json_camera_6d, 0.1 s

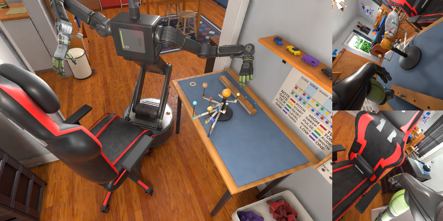R -573 -250 1062, 1 68 74, -30 70 -64, 96, tips 15 -12 123, 21 106 124, 4 106 125, -13 107 122, -28 104 102. L 506 -169 1172, 20 88 44, 50 -47 72, 24, tips 15 -27 124, 23 -66 125, 6 -67 125, -10 -40 66, -21 -39 59. Base. Camera 1604, -1 -67 -74
{"right": {"position": [-0.573, -0.250, 1.062], "rotation": [0.954, 0.217, -0.207, -0.300, 0.705, -0.643], "gripper": 0.096, "thumb": [0.015, -0.012, 0.123], "index": [0.021, 0.106, 0.124], "middle": [0.004, 0.106, 0.125], "ring": [-0.013, 0.107, 0.122], "little": [-0.028, 0.104, 0.102]}, "left": {"position": [0.506, -0.169, 1.172], "rotation": [-0.841, -0.079, 0.535, 0.504, -0.473, 0.723], "gripper": 0.024, "thumb": [0.015, -0.027, 0.124], "index": [0.023, -0.066, 0.125], "middle": [0.006, -0.067, 0.125], "ring": [-0.010, -0.040, 0.066], "little": [-0.021, -0.039, 0.059]}, "base": [0.000, 0.000, 0.000]}

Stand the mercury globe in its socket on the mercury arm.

{"right": {"position": [-0.573, -0.250, 1.062], "rotation": [0.954, 0.218, -0.206, -0.300, 0.705, -0.642], "gripper": 0.096, "thumb": [0.015, -0.012, 0.123], "index": [0.021, 0.106, 0.124], "middle": [0.004, 0.106, 0.125], "ring": [-0.013, 0.107, 0.122], "little": [-0.028, 0.104, 0.102]}, "left": {"position": [0.526, -0.139, 1.196], "rotation": [-0.840, -0.075, 0.537, 0.503, -0.479, 0.719], "gripper": 0.024, "thumb": [0.015, -0.027, 0.124], "index": [0.024, -0.066, 0.125], "middle": [0.006, -0.066, 0.125], "ring": [-0.010, -0.040, 0.066], "little": [-0.021, -0.039, 0.059]}, "base": [0.000, 0.000, 0.000]}
